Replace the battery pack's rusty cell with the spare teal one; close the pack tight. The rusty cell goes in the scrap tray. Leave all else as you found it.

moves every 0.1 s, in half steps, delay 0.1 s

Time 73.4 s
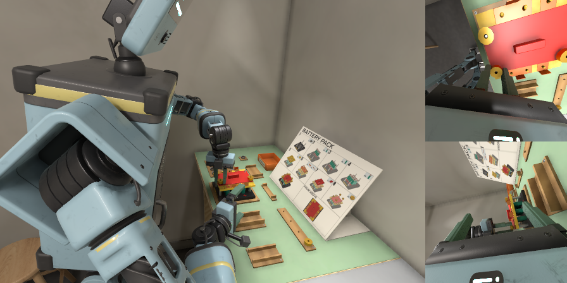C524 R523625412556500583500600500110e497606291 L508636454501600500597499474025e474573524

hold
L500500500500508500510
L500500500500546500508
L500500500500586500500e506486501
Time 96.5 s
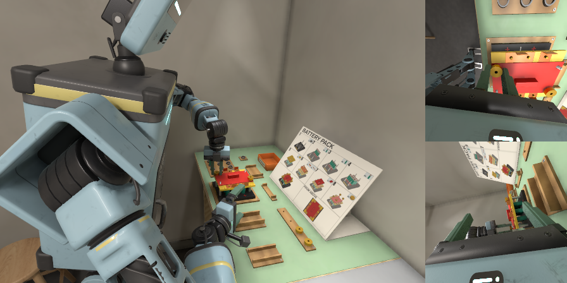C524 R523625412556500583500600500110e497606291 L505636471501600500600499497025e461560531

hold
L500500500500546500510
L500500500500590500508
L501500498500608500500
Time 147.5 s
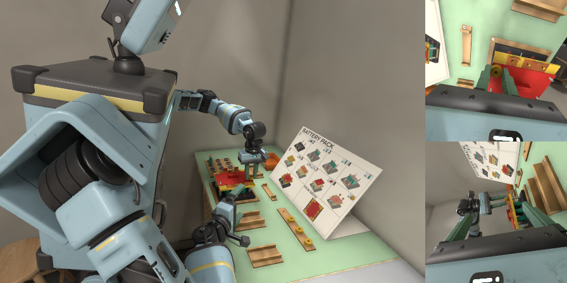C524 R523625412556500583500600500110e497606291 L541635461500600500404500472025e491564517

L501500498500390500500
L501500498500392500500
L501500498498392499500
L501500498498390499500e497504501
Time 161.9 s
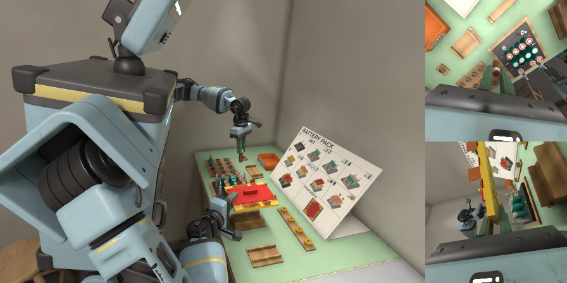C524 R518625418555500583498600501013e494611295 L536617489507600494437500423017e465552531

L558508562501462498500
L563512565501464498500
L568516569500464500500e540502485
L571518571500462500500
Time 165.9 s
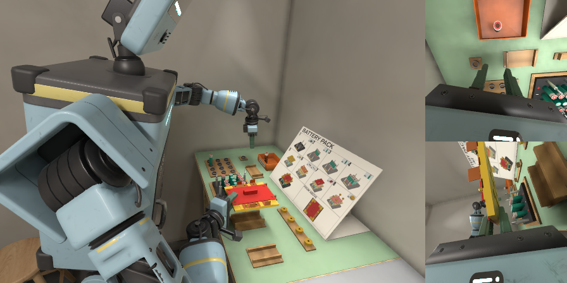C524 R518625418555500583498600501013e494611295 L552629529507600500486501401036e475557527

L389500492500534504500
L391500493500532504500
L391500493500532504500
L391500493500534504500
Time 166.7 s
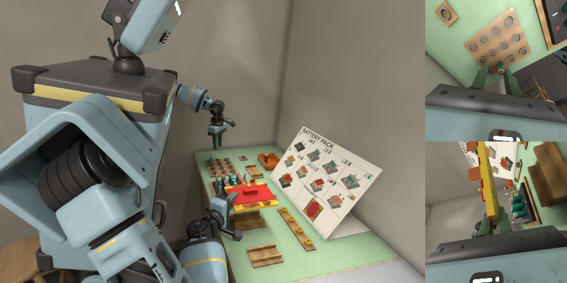C524 R518625418555500583498600501013e494611295 L505629526502600500440501420036e435546534

L467530498499520502500
L487524500499512502500
hold
hold
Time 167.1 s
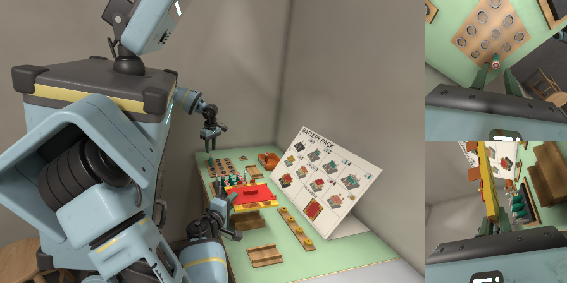C524 R518625418555500583498600501013e494611295 L499634526501600500430501428036e429544534

L498500499
hold
hold
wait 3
L499516502500500500495
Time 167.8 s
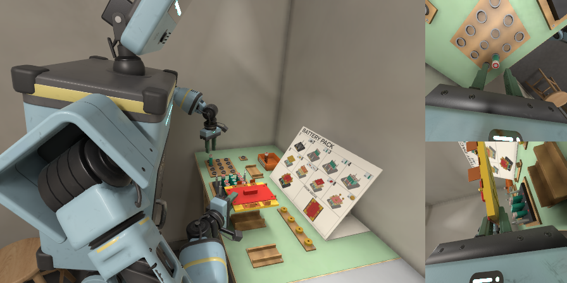C524 R518625418555500583498600501013e494611295 L499634526501600500430501428036e429544534

L499530502
L499532502
L500528500
L500528500
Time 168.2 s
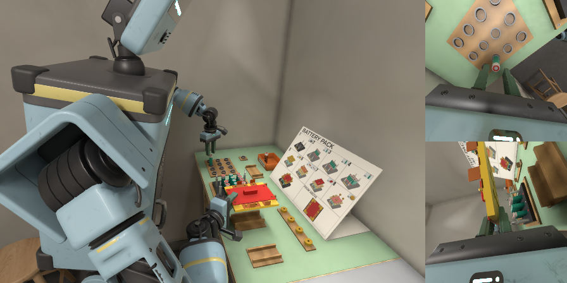C524 R518625418555500583498600501013e494611295 L499639526501600500430501428031e431545534

L500524500
L501514498
hold
hold
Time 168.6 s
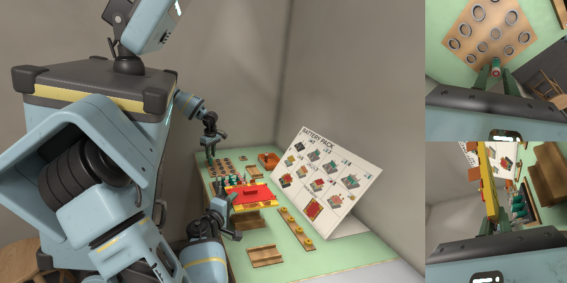C524 R518625418555500583498600501013e494611295 L499644526501600500430501428031e434547534

L499498502500500500477
hold
L500500500
hold
hold
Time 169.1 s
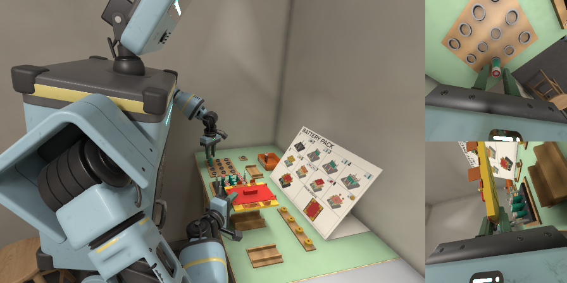C524 R518625418555500583498600501013e494611295 L499644526501600500430501428031e434546534

hold
hold
hold
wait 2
L500484500
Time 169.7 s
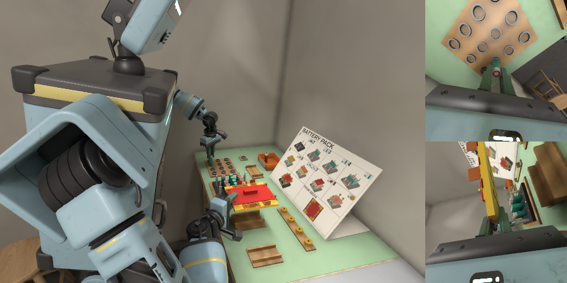C524 R518625418555500583498600501013e494611295 L499644526501600500430501428017e434546534

L500464500
L501438498500506500500
L502422492500510500500
L509424462499518502500
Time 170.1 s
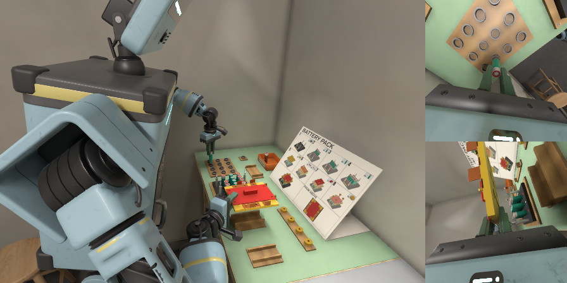C524 R518625418555500583498600501013e494611295 L499636526501600500429501430017e430545534

L517438430499524502500
L524458407500526500500
L527474397500526500500
L526482394500526500500
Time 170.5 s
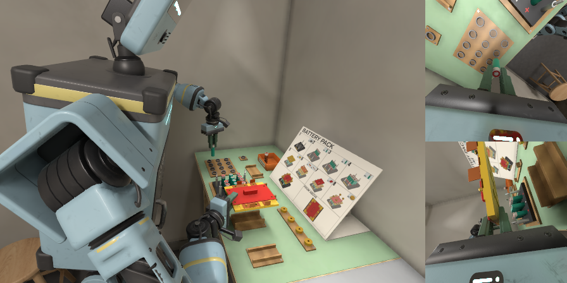C524 R518625418555500583498600501013e494611295 L502623512501600500419501442017e431544534

L526484394500524500500
L526486394500524500500
L529490393500526500500
L527496392500526500500e606526483
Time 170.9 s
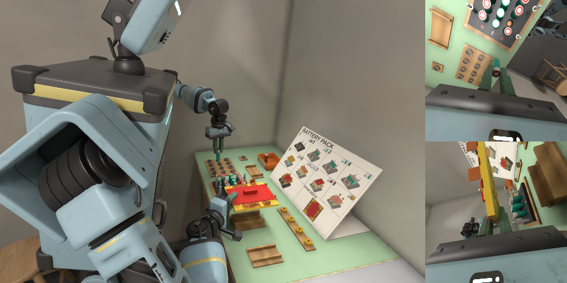C524 R518625418555500583498600501013e494611295 L508619489501600500409501458017e446549535

L525502400500526500500
L517518432500524500500
L508536463497518501500
L502528488498510499500
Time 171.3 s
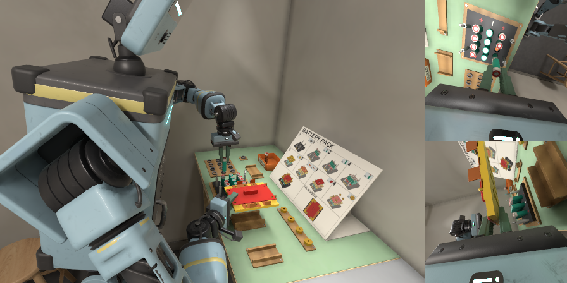C524 R518625418555500583498600501013e494611295 L513620469501600501403501477017e467555530

hold
hold
hold
hold
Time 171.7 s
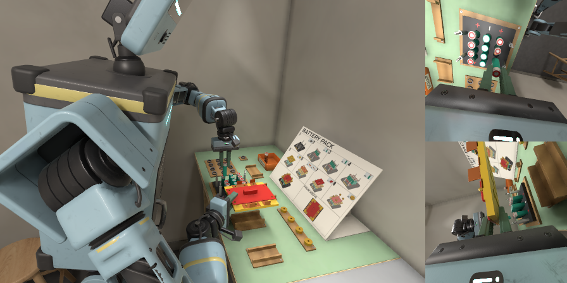C524 R518625418555500583498600501013e494611295 L513624467501600500402501481017e469557530

L500500500
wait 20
L500504500
L501524498
L501550498
L500566500
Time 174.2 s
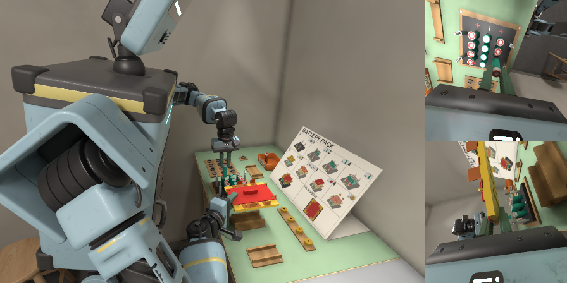C524 R518625418555500583498600501013e494611295 L513626467501600500402501481017e469558529

L500568500
L500550500
L500532500
L500522500
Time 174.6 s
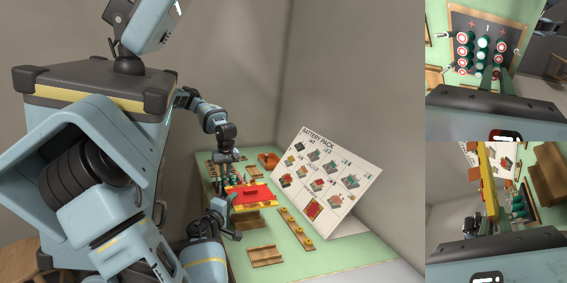C524 R518625418555500583498600501013e494611295 L514639467501600500402501481017e471563528

L498520499
L500512500
hold
hold
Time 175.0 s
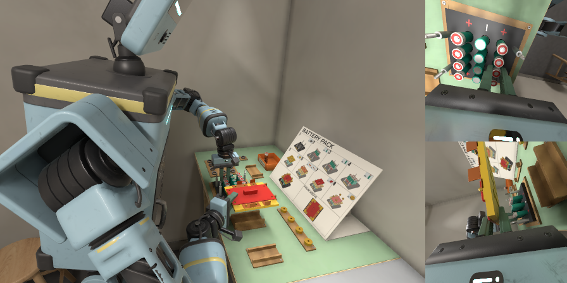C524 R518625418555500583498600501013e494611295 L514643467501600500402501481017e471565527

hold
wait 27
L498500499500500500510
hold
L500500500
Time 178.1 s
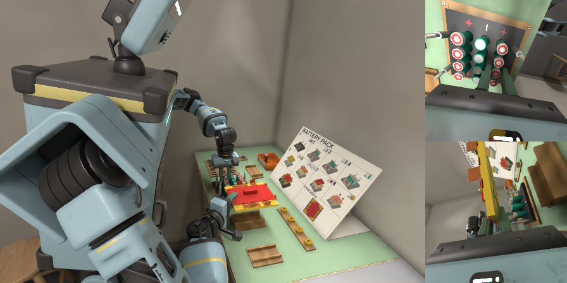C524 R518625418555500583498600501013e494611295 L514643467501600500402501481027e471564528

hold
hold
L500484500
L500458500
L512442499500506500500
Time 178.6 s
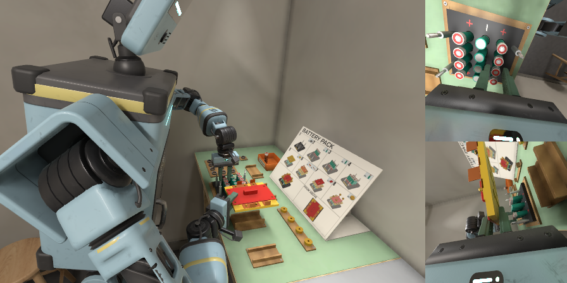C524 R518625418555500583498600501013e494611295 L514641467501600500402501481027e471564528

L531440501500514500503
L555458502499522502500
L575482503499530502500e546492481
L587496503500536500500
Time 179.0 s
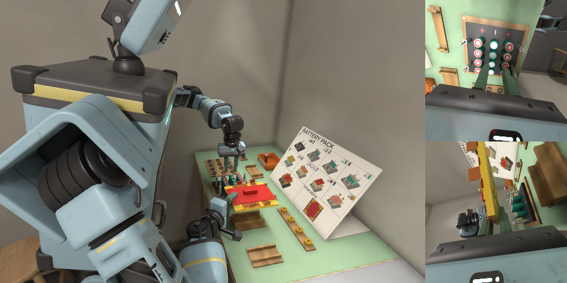C524 R518625418555500583498600501013e494611295 L522630467500600499400500493030e473561527

L591498503501536498500
R497498514 L589498502500536500500
R492498541 L588498503500538500500
R489498564 L586500500501538498503
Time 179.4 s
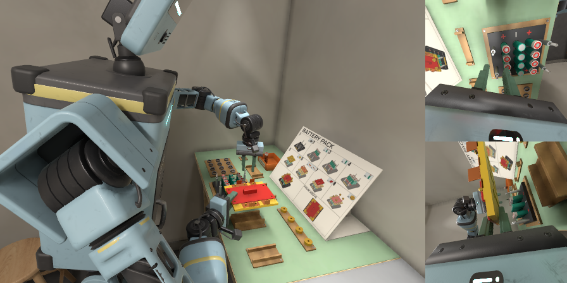C524 R518625420555500583498600501013e494611296 L542630468500600499402500521030e485561521

R484496578e505522577 L581502495501536498500
R483496584e506518584 L574504484501536498500
R483496584e500516586 L561510469501536498500
R483498584e494514585 L546516452500536500500
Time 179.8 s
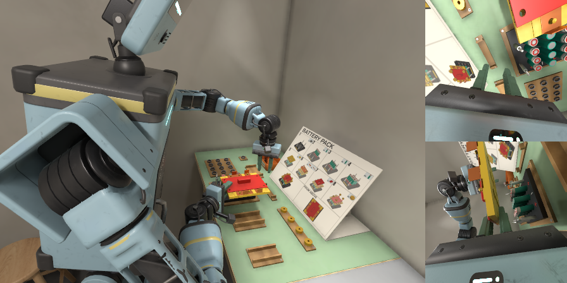C524 R514624437555500583498600501013e495616312 L559630466500600500412500547033e496562513

R483498584e491510586 L533520436500538500503
R483496584e489506585 L524524424501538498500
R481496583e486502583 L519528420501536498500
R484506573e482500574 L518528419500536500500
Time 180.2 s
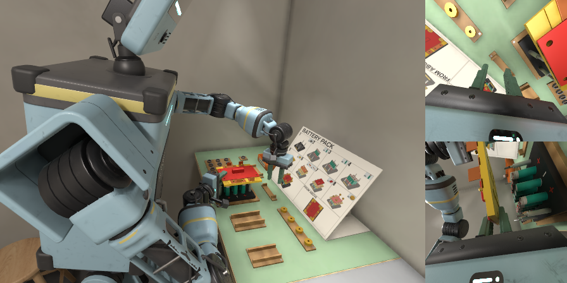C524 R511624456555500583498600501013e493618330 L566635451500600500428500570036e506565501

R487522559e479500561 L519524417498536499500
R490534536e481502540 L517530425498536499500
R495536513 L513536437501536498500
R497532501 L510538455501530498500
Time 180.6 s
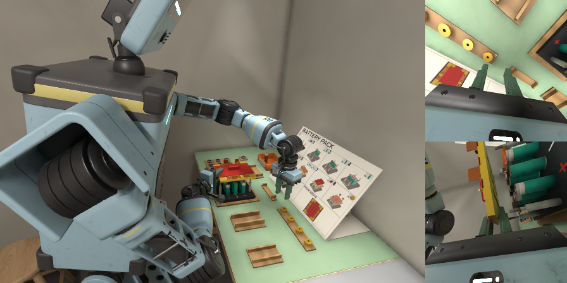C524 R508629467555500583498600501013e489618344 L570642435500600500450500587036e514569488

R499526497 L505536478500524500500
R500516500 L501524494500514500500
L501510498
L500502500
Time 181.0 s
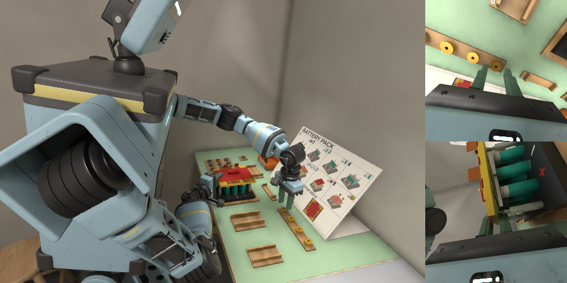C524 R508634467555500583498600501013e487619345 L571648430500600500464500593036e516572481

hold
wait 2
L500500500500502500500
hold
hold
